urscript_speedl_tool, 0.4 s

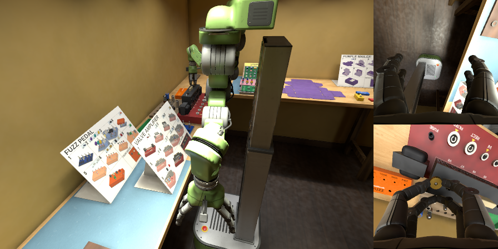R 24 536 1539, -3 100 -1, 11 -1 -99, 17, tips 18 -16 146, 18 17 146, -18 7 142, -18 -4 141. L 31 518 337, 0 100 0, -98 0 18, 126, tips 18 74 147, 18 -74 147, -18 -74 147, -18 74 147. Base. Camera 722, -2 51 86, 100 4 0

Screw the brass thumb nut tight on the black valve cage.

speedl(in_tool([0.014, -0.032, -0.003, 0.08, 0.00, 2.02]), a=5) # right
rq_move(250) # right
set_thumb([-0.001, -0.014, 0.010]) # right
set_index([0.000, 0.019, 0.013]) # right
set_middle([0.000, 0.018, 0.014]) # right
set_ring([0.000, -0.020, 0.014]) # right
speedl(in_tool([0.000, 0.000, 0.000, 0.00, 0.00, 0.00]), a=5) # left
rq_move(0) # left
set_thumb([0.000, 0.000, 0.000]) # left
set_index([0.000, 0.000, 0.000]) # left
set_middle([0.000, 0.000, 0.000]) # left
set_ring([0.000, 0.000, 0.000]) # left
set_base([0.000, 0.000, 0.000])
